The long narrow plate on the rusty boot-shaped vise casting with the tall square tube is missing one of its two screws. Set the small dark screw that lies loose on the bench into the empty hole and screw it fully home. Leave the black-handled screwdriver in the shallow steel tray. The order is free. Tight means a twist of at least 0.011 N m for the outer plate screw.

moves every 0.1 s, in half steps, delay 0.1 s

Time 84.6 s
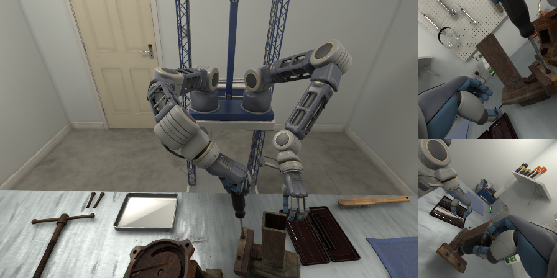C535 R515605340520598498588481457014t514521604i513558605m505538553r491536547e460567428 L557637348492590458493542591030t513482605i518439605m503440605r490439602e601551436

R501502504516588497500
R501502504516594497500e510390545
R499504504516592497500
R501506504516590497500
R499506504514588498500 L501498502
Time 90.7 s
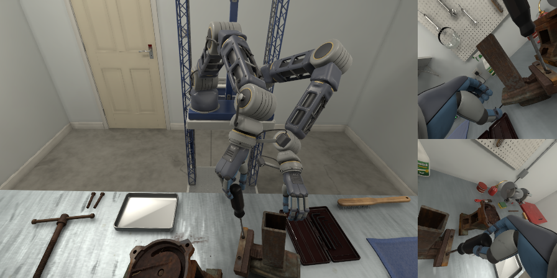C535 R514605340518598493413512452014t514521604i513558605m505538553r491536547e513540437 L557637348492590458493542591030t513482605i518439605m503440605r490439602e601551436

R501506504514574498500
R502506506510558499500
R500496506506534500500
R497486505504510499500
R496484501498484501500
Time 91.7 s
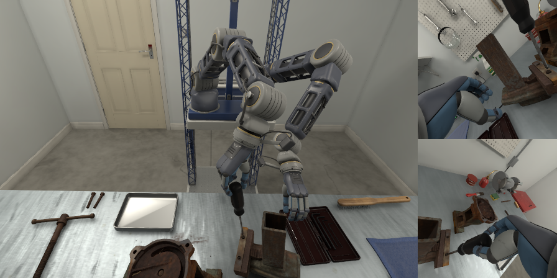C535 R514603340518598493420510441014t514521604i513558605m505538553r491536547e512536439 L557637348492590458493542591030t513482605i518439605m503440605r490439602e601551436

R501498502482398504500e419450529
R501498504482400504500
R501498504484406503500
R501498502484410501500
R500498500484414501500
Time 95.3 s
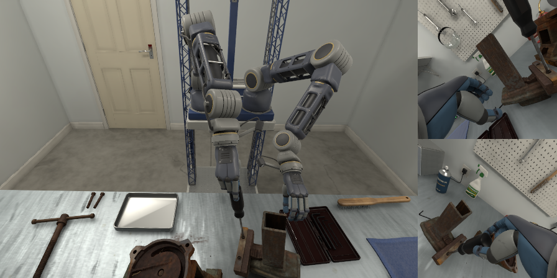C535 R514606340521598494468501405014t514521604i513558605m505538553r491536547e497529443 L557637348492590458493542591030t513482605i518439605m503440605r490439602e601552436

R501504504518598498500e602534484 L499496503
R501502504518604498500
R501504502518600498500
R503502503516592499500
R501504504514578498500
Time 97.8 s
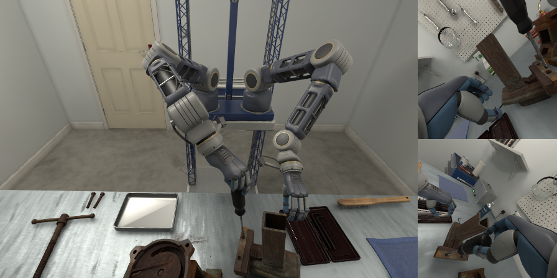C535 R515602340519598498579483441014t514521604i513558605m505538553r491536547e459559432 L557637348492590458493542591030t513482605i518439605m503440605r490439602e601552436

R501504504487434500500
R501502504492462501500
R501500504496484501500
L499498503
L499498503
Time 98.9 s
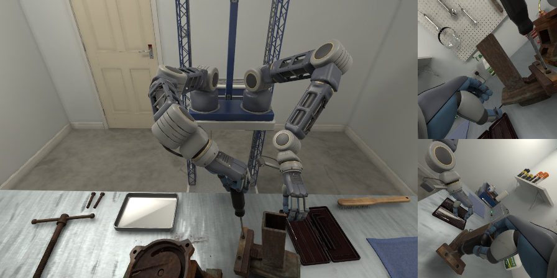C535 R515604341520598498594481470014t513521604i512558605m505538553r491536547e465568426 L557637348492590458493542591030t513482605i518439605m503440605r490439602e601552436

R501510504
R501508504504514499500
R501502504506534498500
R501502502512564498500e453450536
R501502502516590497500
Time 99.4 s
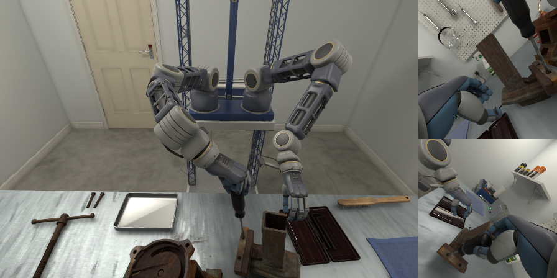C535 R515605341520598498587481454014t512521604i512558605m505538553r491536547e458562430 L557637348492590458493542591030t513482605i518439605m503440605r490439602e601552436

R503502503518598496500
R501504504518596496500
R501506502516590497500
R499506503514584498500 L501498502
R499506503514580498500
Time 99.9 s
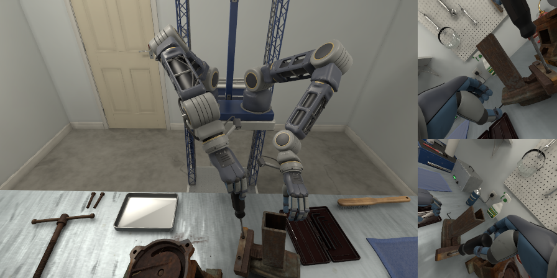C535 R515606340520598496523491403014t512521604i512558605m505538553r491536547e476534441 L557637348492590458493542591030t513482605i518439605m503440605r490439602e601552436

R499504503516582497500
R499504503516586497500
R499504503516588497500 L499496503
R499502503516596499500
R501502504518604498500
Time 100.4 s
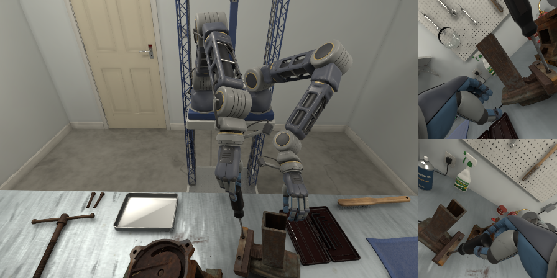C535 R514606340520598494449505414014t512521604i512558605m505538553r491536547e508532442 L557637348492590458493542591030t513482605i518439605m503440605r490439602e601552436

R503502503518602498500
R501502502516596499500
R501502504514582498500
R502502506512564498500
R499496504508540499500t505533486
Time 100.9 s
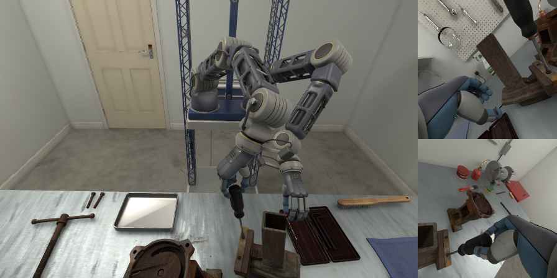C535 R514606340517598493403516481014t512521604i512558605m505538553r491536547e518554430 L557637348492590458493542591030t513482605i518439605m503440605r490439602e601551436

R497484505
R497480503498492501500
R499484503494470502500
R501494502490448503500
R499496504486428502500 L501498502
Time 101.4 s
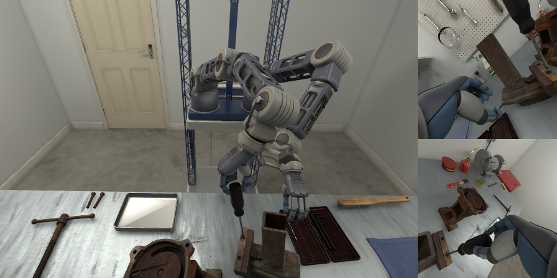C535 R514603340517598493403515478014t513521604i512558605m505538553r491536547e518548433 L557637348492590458493542591030t513482605i518439605m503440605r490439602e601551436

R501496504486414502500
R501496504484404503500e442424542
R501498502482398504500
R501498504482402502500 L499498503
R501498502484410501500
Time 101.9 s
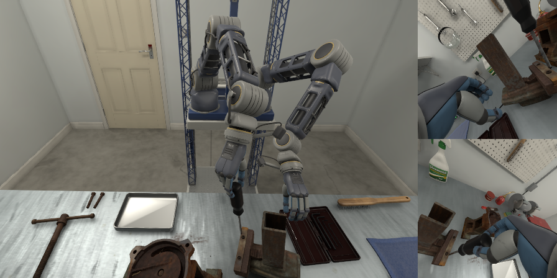C535 R514603340519598495452504412014t513521604i512558605m505538553r491536547e502529444 L557637348492590458493542591030t513482605i518439605m503440605r490439602e601551436

R501496502484416501500
R499496503484418503500
R499498503486420502500
R498496501485416501500
R497494499485412501500 L501498502
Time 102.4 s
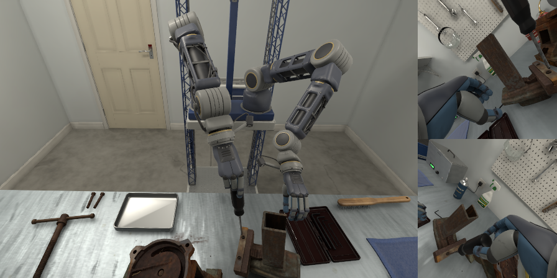C535 R515604341519598496526491404014t513521604i512558605m505538553r491536547e470537440 L557637348492590458493542591030t513482605i518439605m503440605r490439602e601551436

R494494500484408501500
R494496502484404501500
R494500502484410501500
R499502503487428500500
R501502504492452501500
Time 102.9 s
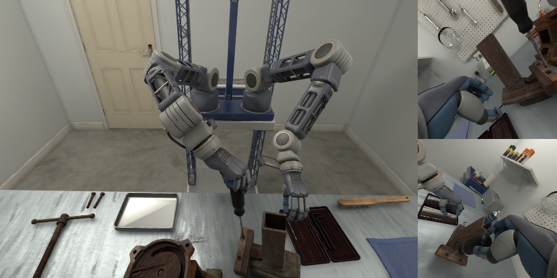C535 R515603341520598498588482456014t513521604i512558605m505538553r491536547e462564428 L557637348492590458493542591030t513482605i518439605m503440605r490439602e601551436

R501500504496478501500
hold
L499498503
R501498504
hold
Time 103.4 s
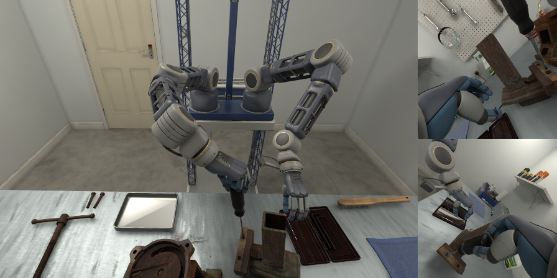C535 R515603341519598499593481470014t513521604i512558605m505538553r491536547e466567426 L556637348492590458493542591030t513482605i518439605m503440605r490439602e601551436

L501498502
R499498503
R501502504
R502506506
R502510506
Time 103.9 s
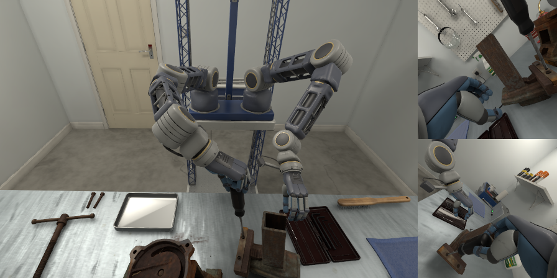C535 R515604341519598499593481470014t513521604i512558605m505538553r491536547e465567426 L557637348492590458493542591030t513482605i518439605m503440605r490439602e601551436

R502510506502508499500
R503504503504526499500e471488514
R501502502510552497500
R503502501515582495500
R501502502518598496500
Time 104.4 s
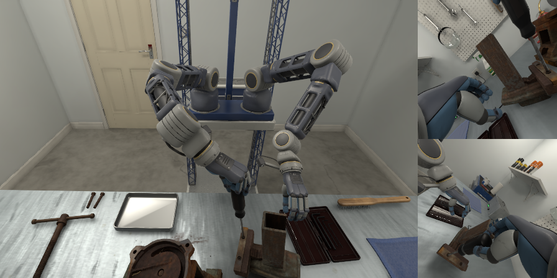C535 R515606341520598498581482445014t513521604i512558605m505538553r491536547e458558433 L556637348492590458493542591030t513482605i518439605m503440605r490439602e601551436

R501504502518596496500
R499506503516592497500 L501498502
R499506503516586497500
R499506503516582497500
R498504501514580498500
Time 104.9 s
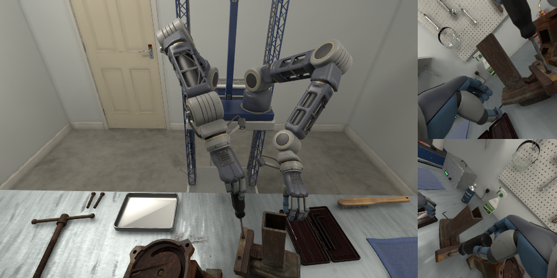C535 R515606341521598496513493401014t513521604i512558605m505538553r491536547e482532442 L557637348492590458493542591030t513482605i518439605m503440605r490439602e601552436

R499504503514580498500
R499504503514582498500
R501504502516590497500
R501502502518600498500 L499498503
R501502504518604498500
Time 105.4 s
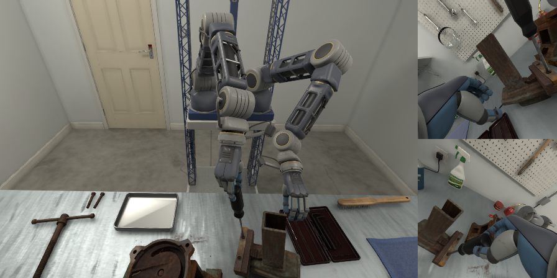C535 R514606340521598493440507420015t513521604i512558605m505538553r491536547e513533442 L557637348492590458493542591030t513482605i518439605m503440605r490439602e601551436

R501502504518600498500
R501502504516590497500
R503502503514572498500
R501498504510550499500
R499488504504524501500
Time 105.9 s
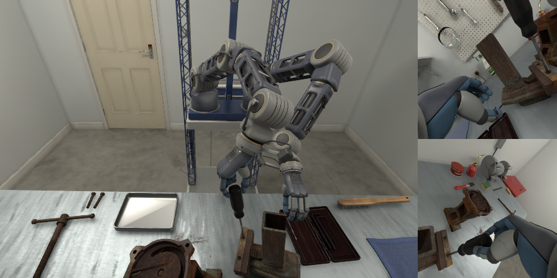C535 R514606340517598492402516487014t513521604i512558605m505538553r491536547e519555430 L557637348492590458493542591030t513482605i518439605m503440605r490439602e601551436

R497480505501500502500
R499482503496476501500
R501492502492452501500 L501498502
R501496504488430502500
R501496504484416503500e473408553
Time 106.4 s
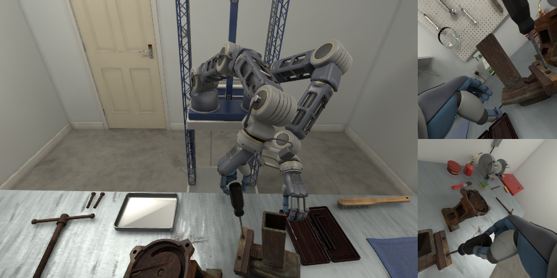C535 R514603340518598492406515469015t513521604i512558605m505538553r491536547e519543436 L557637348492590458493542591030t513482605i518439605m503440605r490439602e601551436

R501498504482404504500
R501498502480398504500
R501498502482402504500 L499498503
R501496502484410503500t502533486
R499496503484418503500
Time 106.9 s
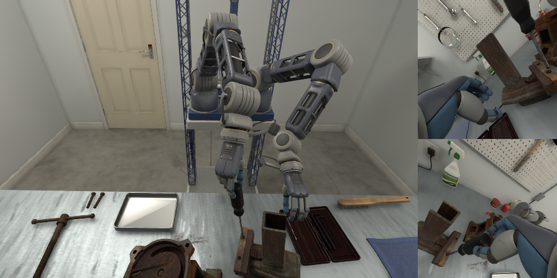C535 R515604340520598494464502407015t513521604i512558605m505538553r491536547e500528444 L557637348492590458493542591030t513482605i518439605m503440605r490439602e601551436

R499496503485420501500
R501496502487422500500
R498496501485420501500
R498496501484414501500
R496496501484408501500 L501498502
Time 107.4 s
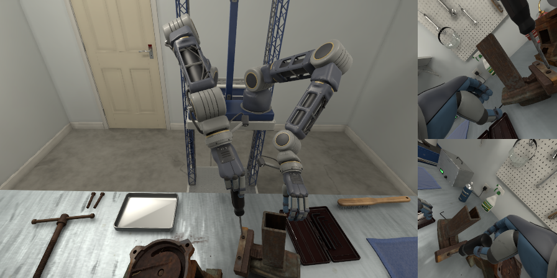C535 R516603341520598497536489407014t512521604i512558605m505538553r491536547e467540439 L557637348492590458493542591030t513482605i518439605m503440605r490439602e601551436

R494496502484402501500
R494498502484404501500
R497502503486422502500
R501502504490444501500
R501500504494470502500
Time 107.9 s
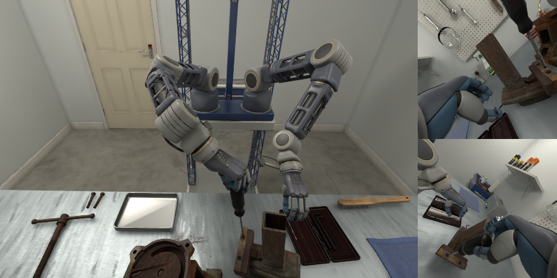C535 R515603341520598499591481463014t512521604i512558605m505538553r491536547e465565427 L557637348492590458493542591030t513482605i518439605m503440605r490439602e601551436

R499500504498490501500
L501496502
hold
L499498503
hold
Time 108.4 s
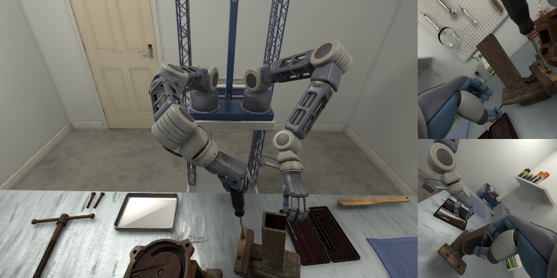C535 R515604341520598499594481471014t512521604i512558605m505538553r491536547e466566426 L557637348492590458493542591030t513482605i518439605m503440605r490439602e601551436

R501498502
R501500504
R504504507t504533486 L501498502
R504508505
R503510503500504500500
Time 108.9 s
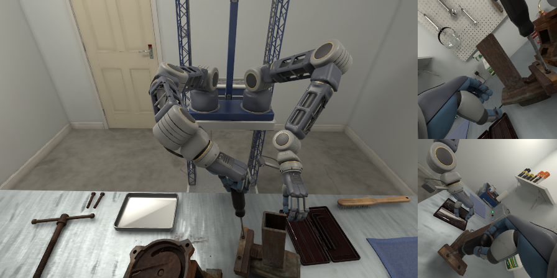C535 R515605341520598499594481471014t512521604i512558605m505538553r491536547e466566426 L557637348492590458493542591030t513482605i518439605m503440605r490439602e601551436

R501508502504522499500
R501506504508544498500
R501506502514574498500e461434542
R503506501518594496500
R503508503518598496500
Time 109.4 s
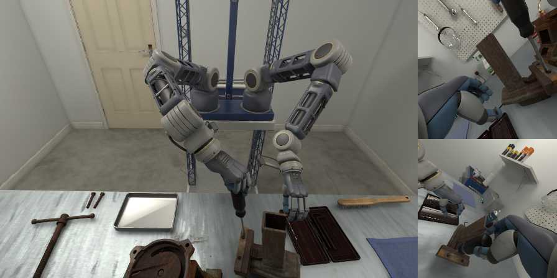C535 R516605341521598498568484428014t512521604i512558605m505538553r491536547e460552434 L557637348492590458493542591030t513482605i518439605m503440605r490439602e601551436

R503510503518594496500
R501510502518588496500
R499510503516582497500 L501498502
R499510503514578498500
R499508503514578498500
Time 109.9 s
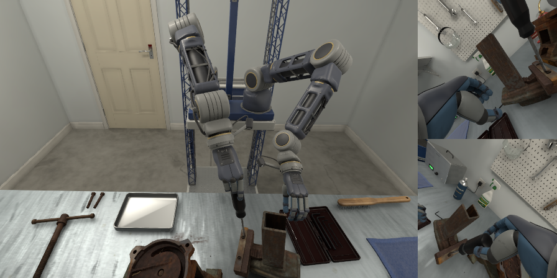C535 R515605340522597495497496400015t512521604i512557605m505538553r491536547e487530442 L557637348492590458493542591030t513482605i518439605m503440605r490439602e601552436

R499508503514580498500t505533486i506467484
R501508502516584497500 L499496503
R501506502518594498500
R501506504518602498500
R503506503516600499500
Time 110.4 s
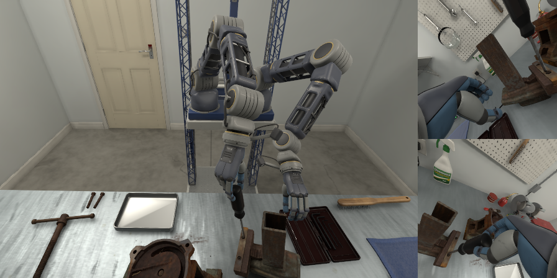C535 R514605340520598492426510434015t512521604i513558605m505538553r491536547e517536441 L557637348492590458493542591030t513482605i518439605m503440605r490439602e601551436

R501506504516594497500
R499506504516580497500
R501506504512562498500
R499498504508538499500
R497488505
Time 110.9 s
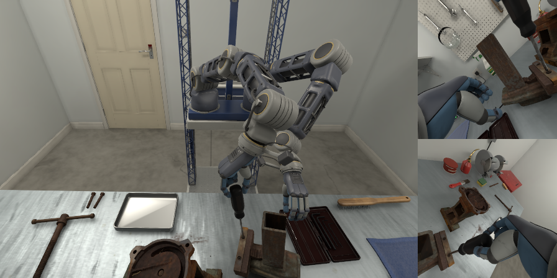C535 R514605340517598491402516492015t512521604i513558605m505538553r491536547e520557429 L557637348492590458493542591030t513482605i518439605m503440605r490439602e601551436

R499484503498490501500t506534486
R499486503494468502500
R499494504490444501500 L501498502
R501496504486426502500
R501496504484414503500
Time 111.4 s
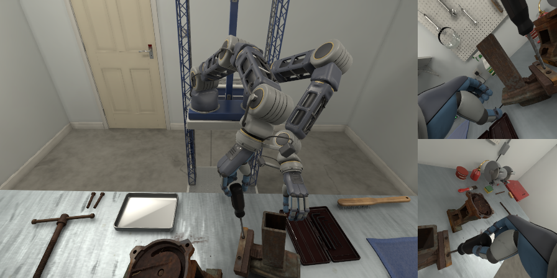C535 R514603340518598492411513457015t514520604i513557605m505538553r491536547e520542438 L557637348492590458493542591030t513482605i518439605m503440605r490439602e601551436

R503498503482404504500e443426539 L499498503
R501498502482400504500
R501496504482406504500
R501496502484416503500
R501496502486420502500
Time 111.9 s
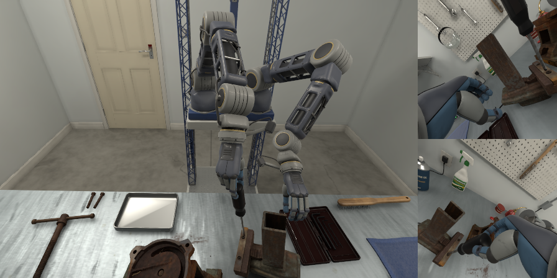C535 R515604340521598495474500403015t515520605i513557605m505538553r491536547e500528444 L557637348492590458493542591030t513482605i518439605m503440605r490439602e601551436

R499496503485422501500
R499496503485422501500
R499496503485418501500
R496496501485412501500
R494496502484406501500 L501498502
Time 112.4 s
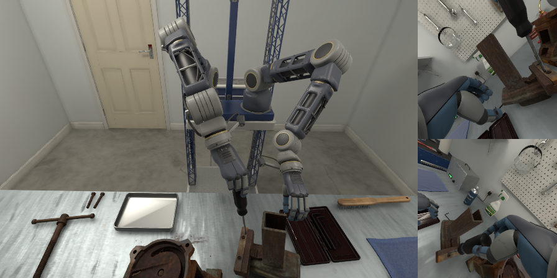C535 R516603341521598498547488413015t515520605i513557605m505538553r491536547e467541438 L557637348492590458493542591030t513482605i518439605m503440605r490439602e601551436

R494496502482402502500t502534485
R494498502484406501500
R497502503488426502500
R499504504492450501500
R501500504496476501500
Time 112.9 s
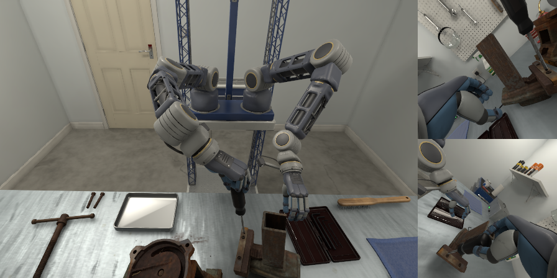C535 R515603341520598500593481467015t513521604i513557605m505538553r491536547e466565427 L557637348492590458493542591030t513482605i518439605m503440605r490439602e601551436

R501500504
L499498503
hold
hold
L501498502
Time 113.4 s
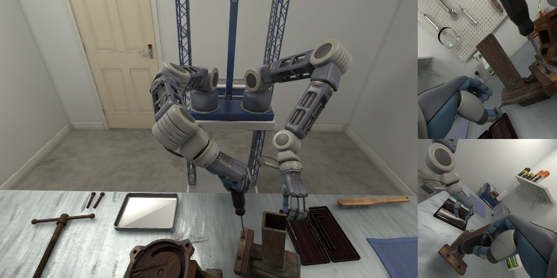C535 R515604341520598500594481470015t513521604i513557605m505538553r491536547e468566426 L557637348492590458493542591030t513482605i518439605m503440605r490439602e601551436

hold
R499496503
R498496501
R497498497
R497502497
R500502500
R501506504
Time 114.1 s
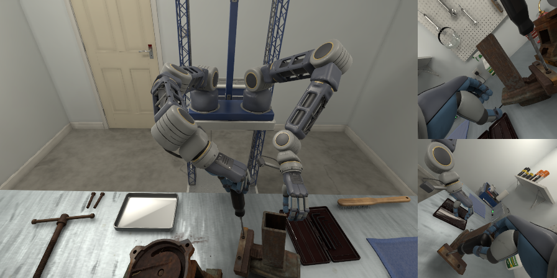C535 R514604340520598500594481470015t513521604i513557605m505538553r491536547e469567425 L557637348492590458493542591030t513482605i518439605m503440605r490439602e601551436

R501508504
R501506502502516499500
R501504502506536498500
R501504504510566499500
R502504506516590499500
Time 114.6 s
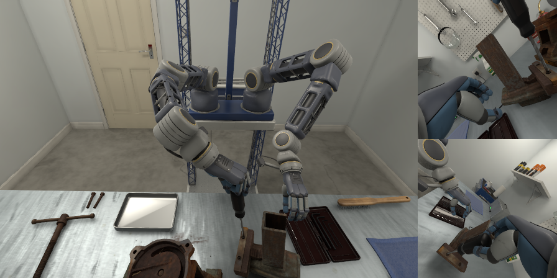C535 R515605340520598499587482453015t513521604i513558605m505538553r491536547e462559430 L556637348492590458493542591030t513482605i518439605m503440605r490439602e601551436

R502506506518598498500
R499506504516596497500
R499502504514590498500 L501498502
R499504504514582498500
R499502504512578498500
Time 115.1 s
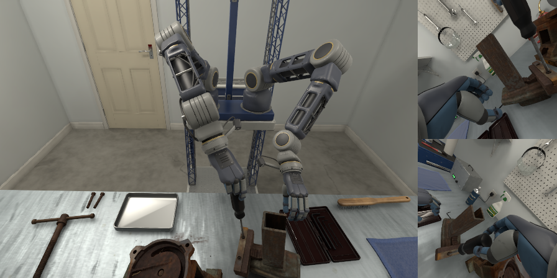C535 R515606340521598497522492403015t513521604i513558605m505538553r491536547e480533441 L557637348492590458493542591030t513482605i518439605m503440605r490439602e601551436

R499502504512578498500t505534485
R500502506514580498500
R499502504514580498500e617512504
R501500504516590499500 L499496503
R501500504518602498500
